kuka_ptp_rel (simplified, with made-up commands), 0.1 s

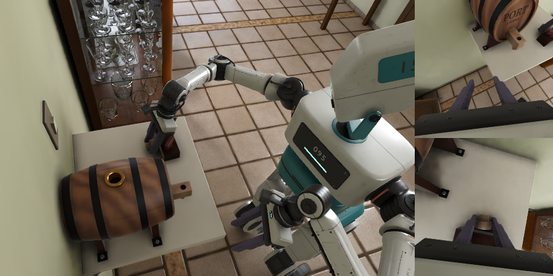R joints 56 67 -44 104 -111 90 33, 516 -395 29, 34 -2 -94, -7 -100 0, 45. L joints 88 35 -61 120 -102 97 52, 455 69 155, 43 -24 -87, -49 -87 0, 58. Torso joints 308. Base. Camera 747 251 964, -37 -49 -79, -87 49 10

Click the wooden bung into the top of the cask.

R: PTP_REL {A1 0.90, A2 -1.37, A3 -0.29, A4 -1.97, A5 -0.61, A6 0.34, A7 -0.93}
R: GRIP(34.5)
